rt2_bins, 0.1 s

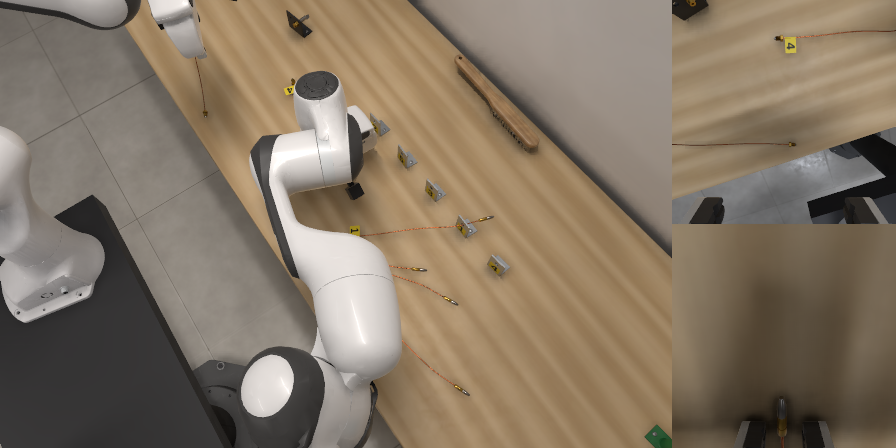R 621 167 14, 0 0 -100, -100 3 0, 24. L 533 468 211, 7 -6 -100, -33 -94 3, 80. Camera 402 -320 954, 16 37 -91, 83 -55 -8

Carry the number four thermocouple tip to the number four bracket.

0 128 128 126 128 128 128 179 128 128 128 128 128 128 0
